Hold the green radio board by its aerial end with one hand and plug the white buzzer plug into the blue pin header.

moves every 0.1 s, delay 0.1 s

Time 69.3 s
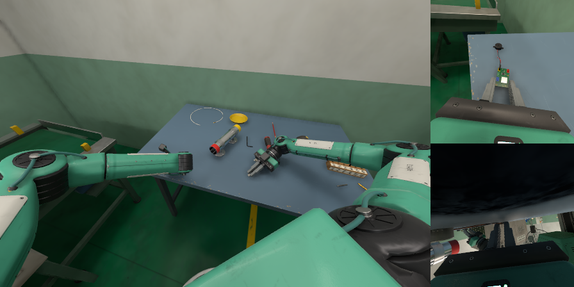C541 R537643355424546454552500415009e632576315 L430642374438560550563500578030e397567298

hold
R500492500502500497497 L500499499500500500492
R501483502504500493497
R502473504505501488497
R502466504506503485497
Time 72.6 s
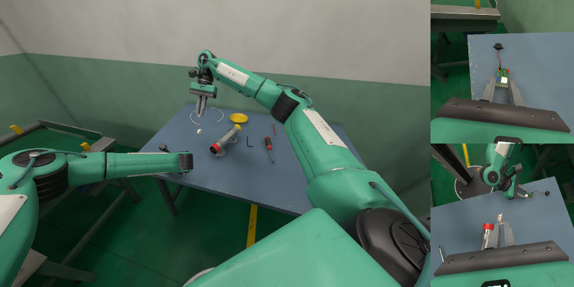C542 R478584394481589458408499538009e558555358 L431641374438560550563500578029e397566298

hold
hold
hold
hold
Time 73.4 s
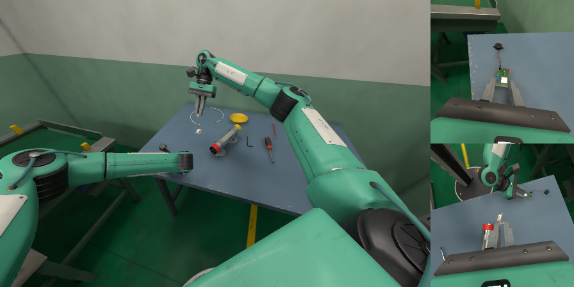C542 R477584395481589459408499540009e558554358 L430641374438560550563500578029e397566298

hold
hold
hold
R489504500500503500500
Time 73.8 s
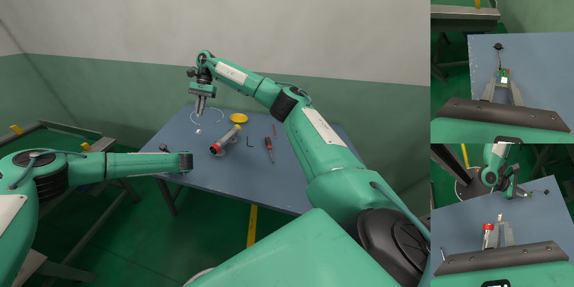C542 R477584395481589459408499540009e558554358 L430641374438560550563500578029e397566298

R476509501500506499500
R463515502500508499500
R455519503500510500500
R452520504500511500500
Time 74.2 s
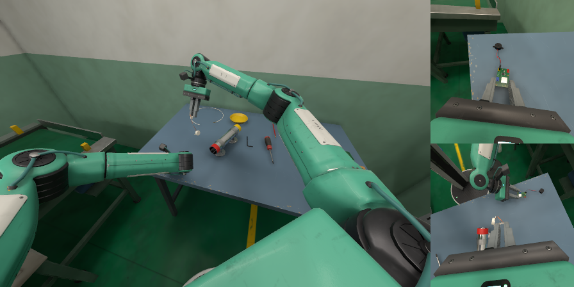C542 R465589396478589460412500548009e546556358 L430641374438560550563500578029e397566298

R452519503501511500500
R453519500501511500500
R455518496500511500500
R456517491500511500500
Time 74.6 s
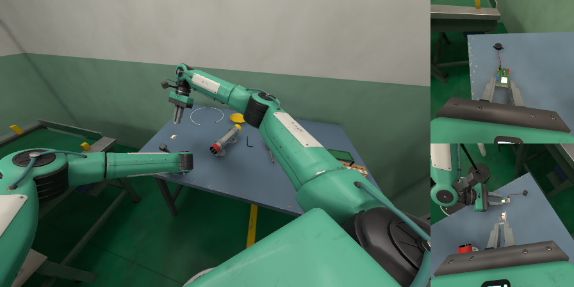C542 R447597398473589464420500560009e533558357 L431641374438560550563500578029e398566298

R459515487501510500500
R463513482501509500500
R466512479500509500500
R470512478500508500500
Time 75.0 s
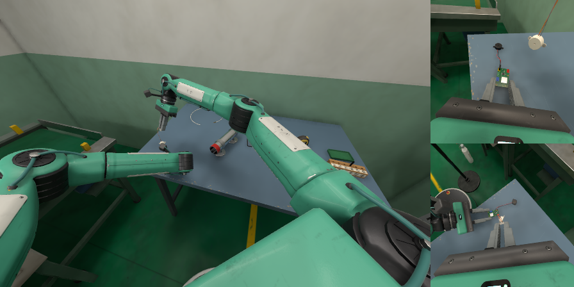C542 R429604393468589468430500572009e522562354 L431641374438560550563500578029e398566298

R473513479500507500500
R477517482500506501500
R482521486500505501500
R489525490 L500499499
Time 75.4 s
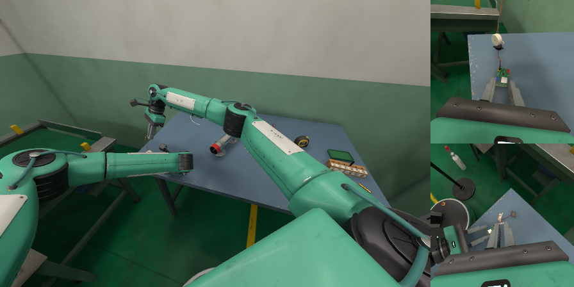C541 R416612384464589472439500580009e516567352 L431641374438560550563500578029e398566298

R495526494
R501526495500499500500
R505523495501498500500
R510518493501495500500
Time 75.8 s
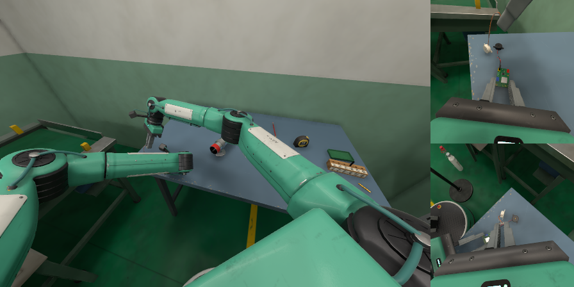C542 R414624381464589472439500580009e516573351 L431641374438560550563500578029e398566298

R513512491500493500500
R514508490500492500500
R515505490500492500500
R516505492499492500500
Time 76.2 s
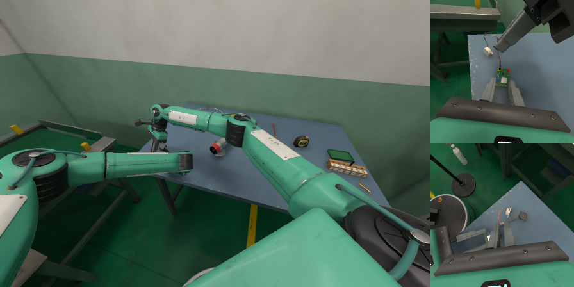C542 R419630378467589469431500573009e522576352 L431641374438560550563500578029e398566298

R517508493499492499500
R517511494499493499500
R516511495499494499500
R512508497
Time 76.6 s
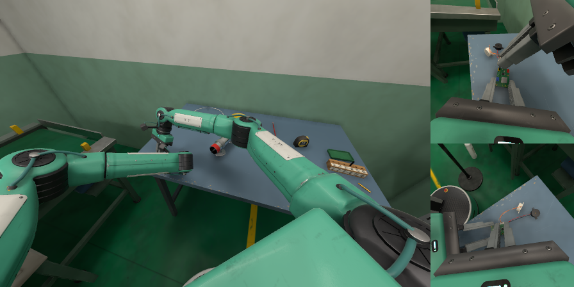C542 R426634376472589464424502565009e526579353 L431641374438560550563500578029e398566298

R507504498
R503502498
R501500498
hold
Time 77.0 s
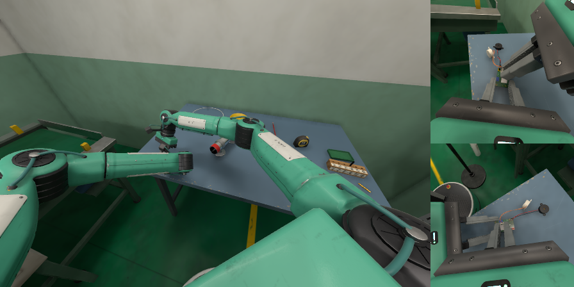C542 R429636375472589463423502563009e528579354 L430641374438560550563500578029e397566298

hold
hold
hold
hold
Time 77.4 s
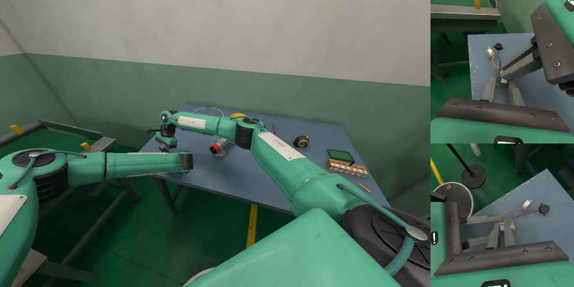C542 R429636375473589463423502563009e528579354 L431641374438560550563500578029e398566298

hold
hold
hold
R501500497
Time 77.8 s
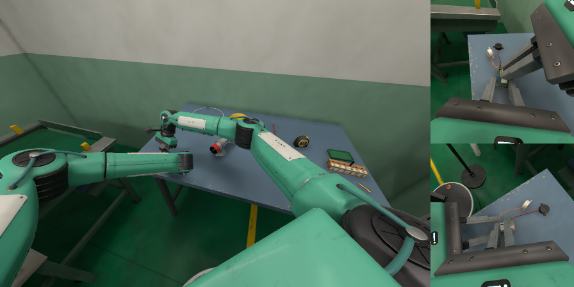C542 R429636375473589463423502563009e528579354 L431641374438560550563500578029e398566298

R501501495
R501502495
R500503496
R500503498
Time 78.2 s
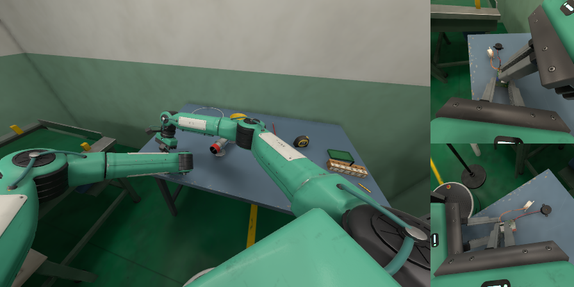C542 R429637374472589463423502563009e529580354 L431641374438560550563500578029e397566298

R500503498
hold
hold
hold
